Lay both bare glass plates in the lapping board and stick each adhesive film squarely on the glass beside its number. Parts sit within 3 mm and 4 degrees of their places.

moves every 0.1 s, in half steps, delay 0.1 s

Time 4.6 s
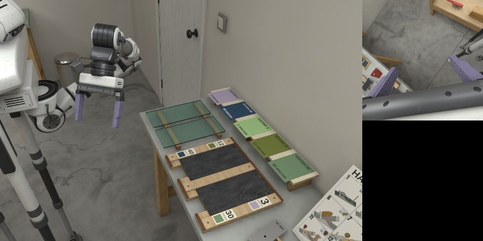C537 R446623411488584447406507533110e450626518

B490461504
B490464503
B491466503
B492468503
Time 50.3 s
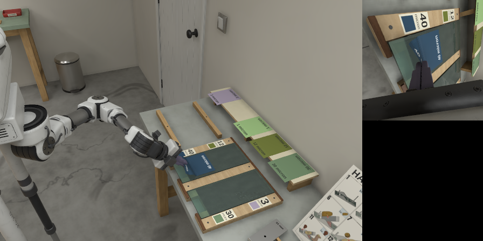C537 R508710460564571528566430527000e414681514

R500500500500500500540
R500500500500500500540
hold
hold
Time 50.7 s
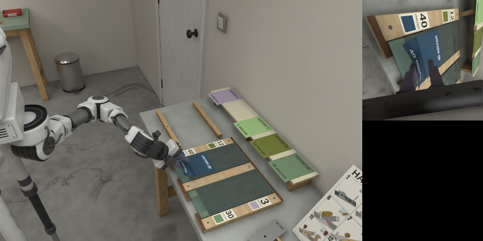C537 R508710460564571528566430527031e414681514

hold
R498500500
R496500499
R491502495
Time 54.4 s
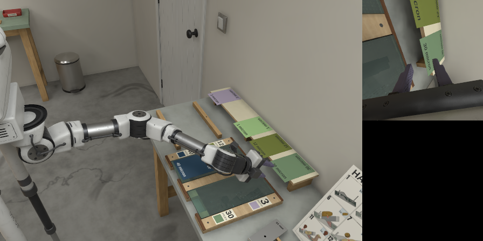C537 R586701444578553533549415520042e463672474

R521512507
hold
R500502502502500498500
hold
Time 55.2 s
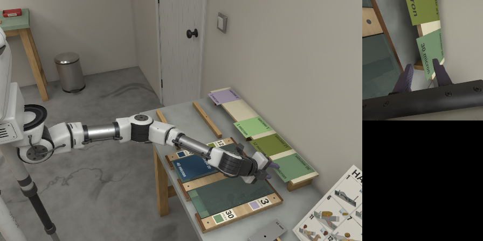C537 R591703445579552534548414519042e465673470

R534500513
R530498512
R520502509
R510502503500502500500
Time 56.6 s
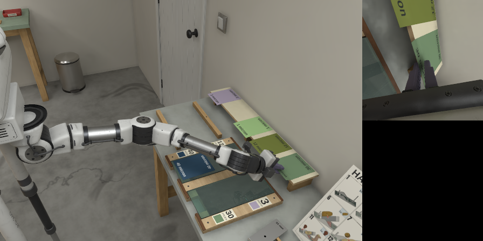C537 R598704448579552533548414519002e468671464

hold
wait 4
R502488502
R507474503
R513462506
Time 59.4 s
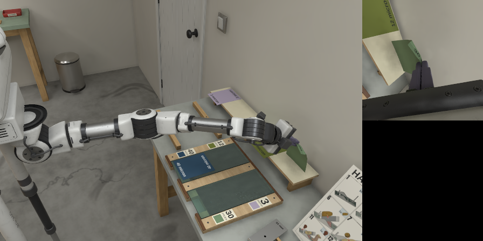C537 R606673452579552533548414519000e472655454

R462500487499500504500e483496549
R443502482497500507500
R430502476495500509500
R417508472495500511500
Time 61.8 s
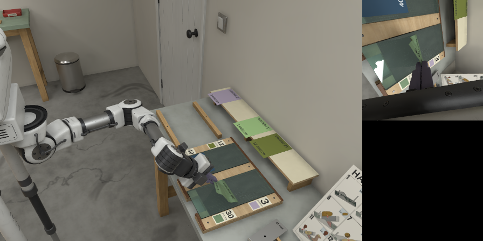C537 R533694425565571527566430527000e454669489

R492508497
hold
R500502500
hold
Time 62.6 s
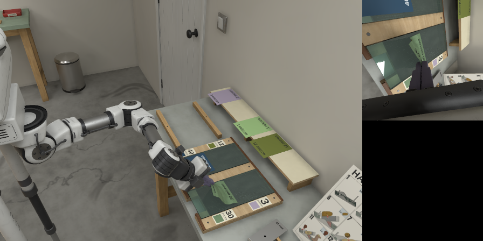C537 R531696424565572527566430527000e454670489

R487516496
R487518496
R489524494
R489528494
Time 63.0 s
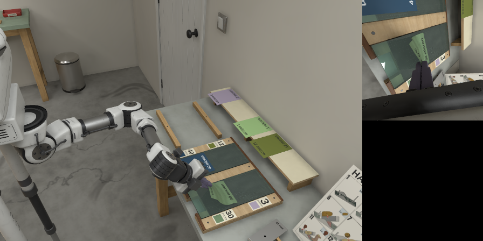C537 R528699423565571527566430527000e453672489

R489532494e496510501
R487534496
R487536494
R487534494
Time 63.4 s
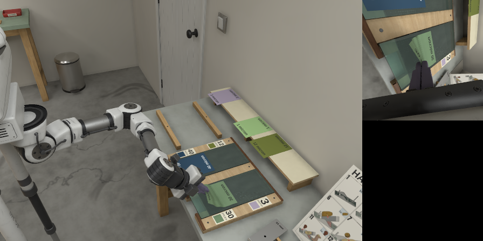C537 R526705422565571527566430527000e453674489

R492520497
hold
R500502500
hold
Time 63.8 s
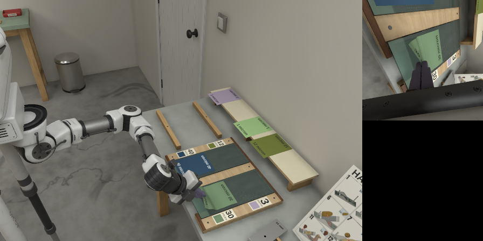C537 R524710421565571527566430527000e452677489

hold
hold
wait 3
R500500500500500500540
R500500500500500500540
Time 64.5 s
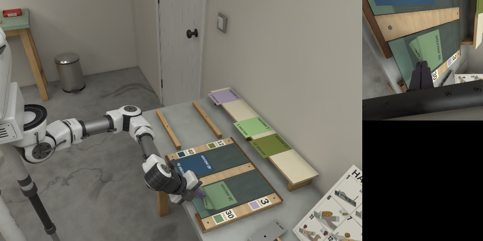C537 R524710421565572527566430527000e452677489

R500500500500500500540
R500500500500500500540
R500500500500500500531
hold
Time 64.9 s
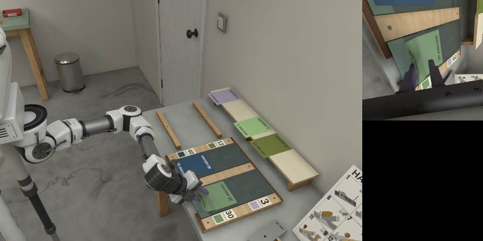C537 R525710422565572527566430527033e452677489

hold
hold
R498500498
R495500497
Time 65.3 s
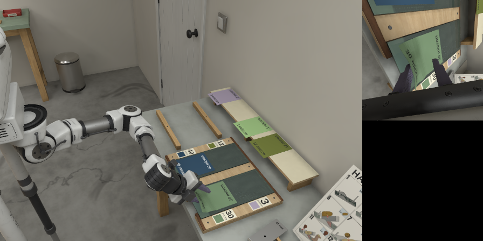C537 R524710421565572527566430527042e452677489

R493502497
R492502497
R485498494
R476494489
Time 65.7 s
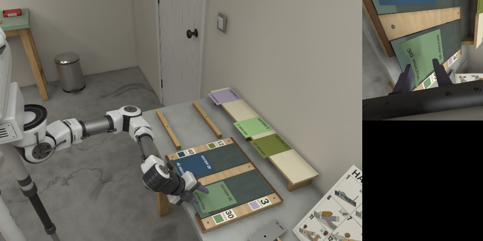C537 R523710421565572527566430527042e452677489

R483490492
R504484499
R530488510
R549502519e504490497
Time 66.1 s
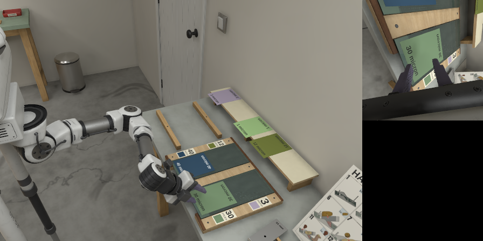C537 R521708420565572527566430527042e452677489

R550516521e500498500
R530522512e498502502
R509520505
R500512500
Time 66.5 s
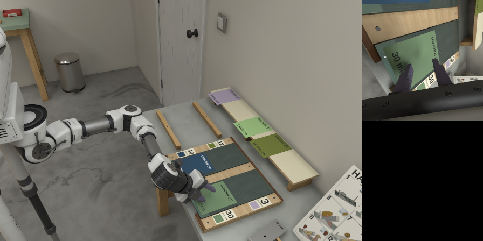C537 R529711423564572527566430527042e452676489

R500506500
hold
hold
R507482503503500493500
R516460510506498487500
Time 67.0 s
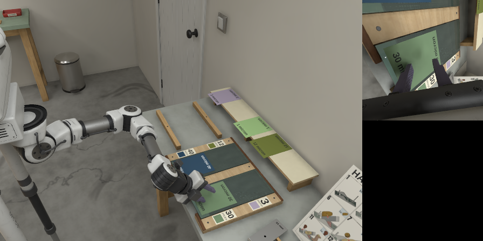C537 R529711423565571527566430527042e452677489

R535446529508500483500
R552450549508500483500
R565466571506500485500e480478527
R569486583503500490500e474486530
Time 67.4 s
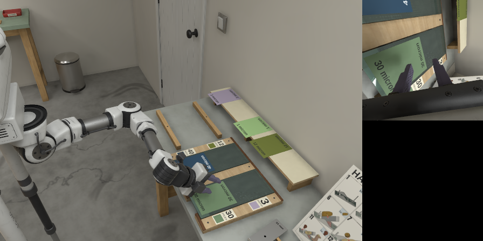C537 R536702429572563530558422524042e451672491

R571496589503500493500e474494528
R571498589503500493500e479498521
R571498589503500493500e484494516
R571498589503500493500
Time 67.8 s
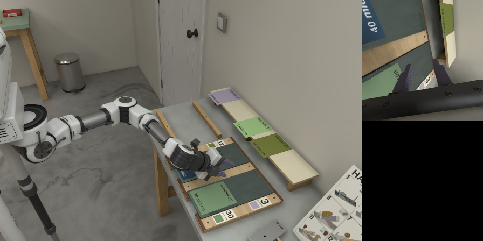C537 R550700446575558532554418522042e447670496

R571498589501500494500
R571500587501500494500
R572506578501500494500e503502495
R568510565503500493500e512498488
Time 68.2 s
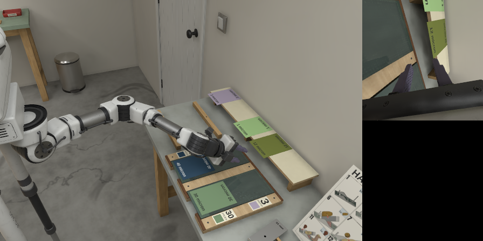C537 R565700465577554533550416521042e445670497

R555516545
R540518527
R523514509
hold
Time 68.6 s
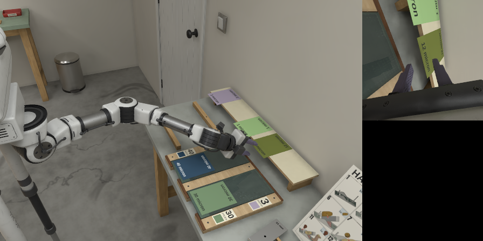C537 R577703475579552534548415519042e449671494

hold
hold
hold
R513500506
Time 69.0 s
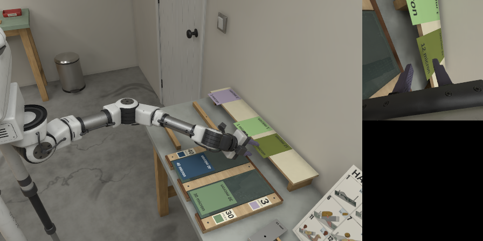C537 R578704476579552534548414519042e449671493

R528500510
R534500513
R530500512
R520500509
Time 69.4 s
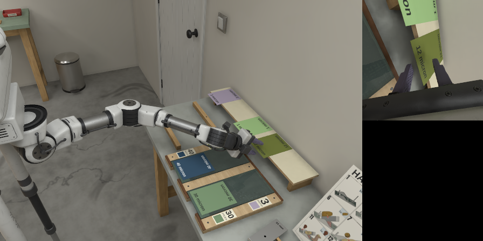C537 R583704478579552534548415519042e452671491

R511500505
R504502501
hold
hold
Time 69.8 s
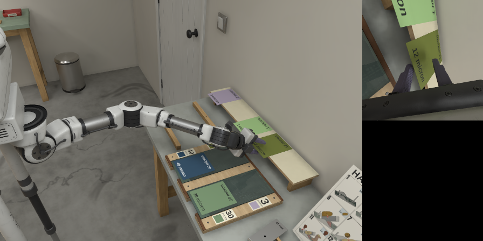C537 R585704479579552534548415519042e454671489

R500500500500500500460
R500500500500500500460
R500500500500500500460
R500500500500500500462
hold
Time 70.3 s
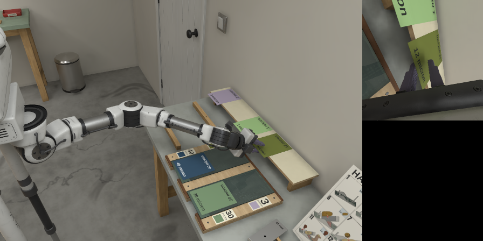C537 R585704479579552534548415519017e454671489

hold
hold
hold
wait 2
R502486500
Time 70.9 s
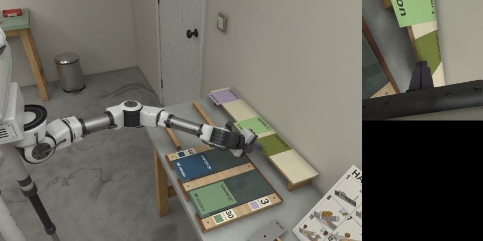C537 R585704479579552534548414519000e454671489

R506472501
R513460504
R517462508
R519460507e512472488
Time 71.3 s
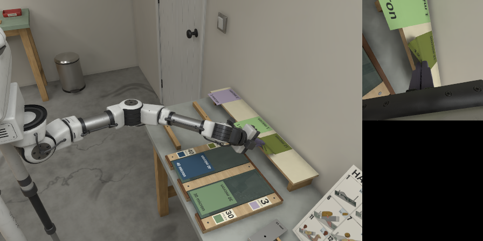C537 R587699479578552534548415519000e455669488

R517454508e509468491
R517456508
R519462507
R515458506
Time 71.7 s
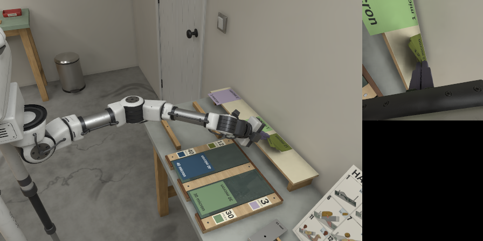C537 R591690481579552533548415519000e457663486

R509456505
R507444503
R502434502
R502444500
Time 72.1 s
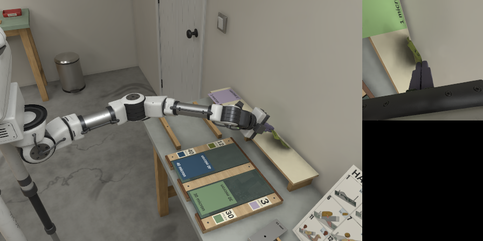C537 R593680482579552534548415520000e459659483

R502458500
R502476502
R500490502
hold
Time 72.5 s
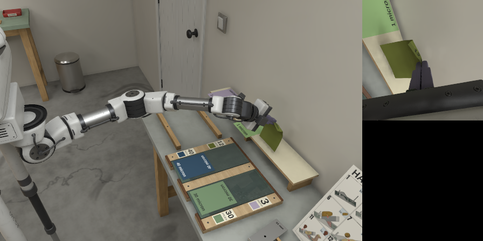C537 R593673482578552534548415519000e460654482

hold
hold
R494500501498502502500
R486500500
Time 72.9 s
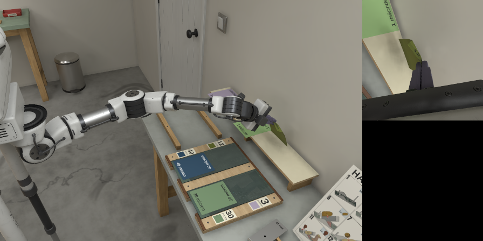C537 R593673482579552534548415520000e460654482

R471500498497500508500e486488518
R457500496494500513500e481484525
R439500497492500517500e471484537
R427502498491500522500
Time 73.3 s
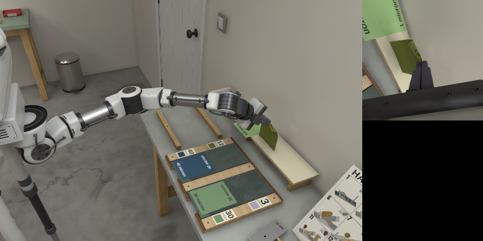C537 R586673482575558531554419522000e457653486

R427510500491500522500
R436522505493500519500
R453540511496500513500
R466554515497500508500
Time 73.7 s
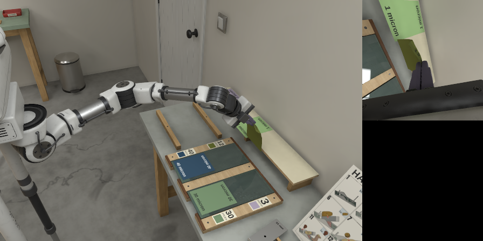C537 R572676482566569528564428526000e450651494

R476562514e479526521
R479558509
R476542501
R469526492
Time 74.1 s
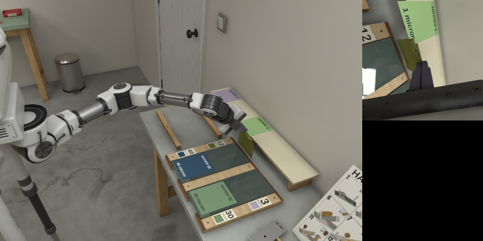C537 R567687485565571528566430527000e445657499

R460512486
R453506481
R450508479
R450514479e473502520
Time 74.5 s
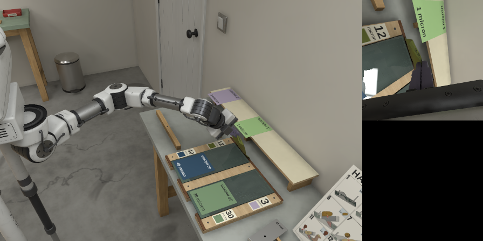C537 R558690481565571528566429527000e440659503

R457520482
R466520487
R474520490
R480516491
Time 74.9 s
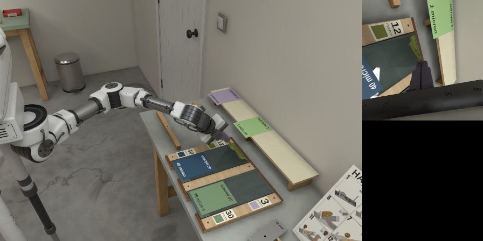C537 R550694478565571528566429527000e435661507

R487512494
R493508497
hold
R500502500
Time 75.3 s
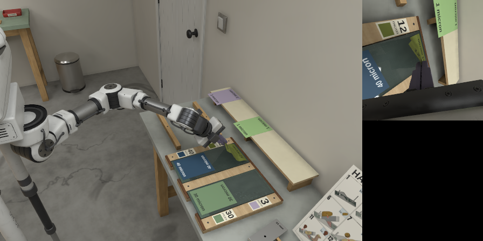C537 R548696477565571528566430527000e433663508

hold
hold
R496506499
R492512497
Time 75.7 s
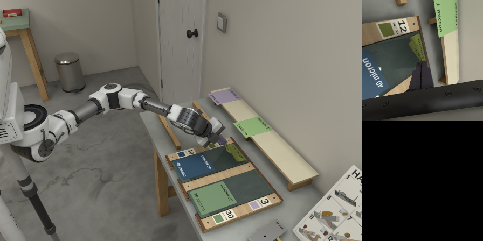C537 R548696477565571528566430527000e433663508

R489516495
R489518495
R489524494
R487528494
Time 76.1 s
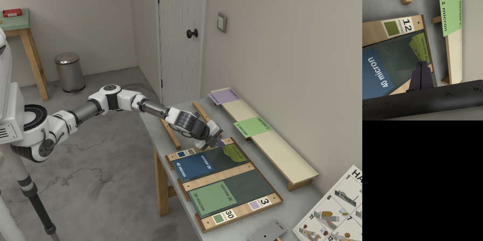C537 R545700476565571528566430527000e432665508

R487532496
R487534496e492510503
R487536496e492510503
R487532496e494514501
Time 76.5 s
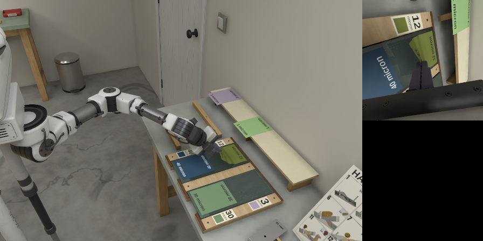C537 R543706475565571527566430527000e430668509

R492520497
hold
hold
R500500500
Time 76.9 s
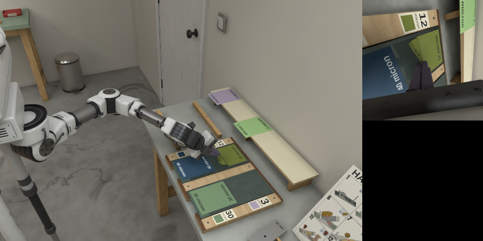C537 R542710474565571527566430527000e429670509

R500500500500498500540
R500500500500498500540
R500500500500500500540
R500500500500500502540
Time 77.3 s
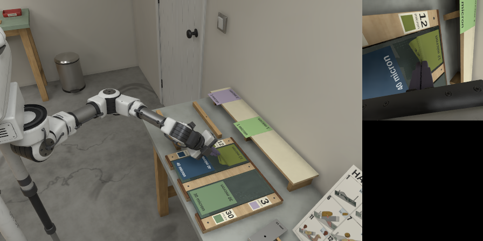C537 R542710474565571528566430527007e429670509

R500500500500500502528
hold
hold
hold
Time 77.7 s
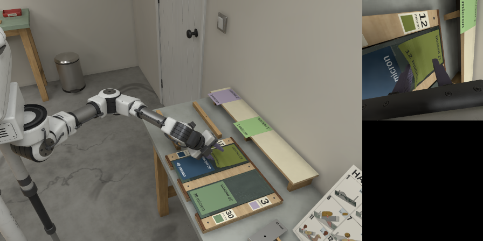C537 R542710474564572528566430527042e429670509

hold
R496500499
R492500497
R491500495
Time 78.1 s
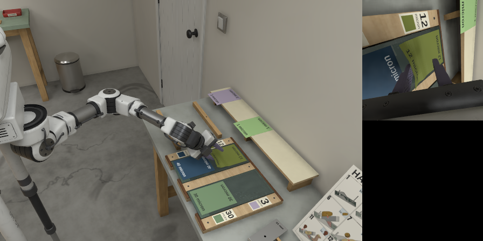C537 R541710474564572528566430527042e429670509

R489500495
R483498492
R477494491
R493486497
